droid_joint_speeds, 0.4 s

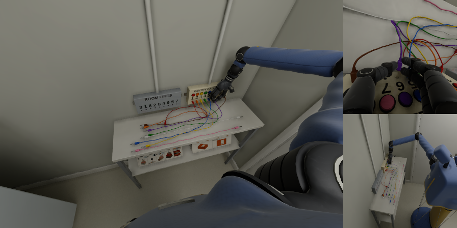R joints 94 75 -109 89 -67 17 19, 693 -635 125, 6 29 -95, 5 95 30, 7, tips 0 -17 176, 15 14 178, -15 13 178. Torso joints 838. Base. Head -22 48. Camera 128 -40 792, 62 -25 -75, -37 -93 0

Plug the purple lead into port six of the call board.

[0.00, 0.00, 0.00, 0.00, 0.00, 0.00, 0.00, 1.00, 0.000, 0.014, -0.009, 0.000, -0.010, -0.003, 0.000, -0.012, -0.006, 0.000, 0.000, 0.000, 0.000, 0.00, 0.00]
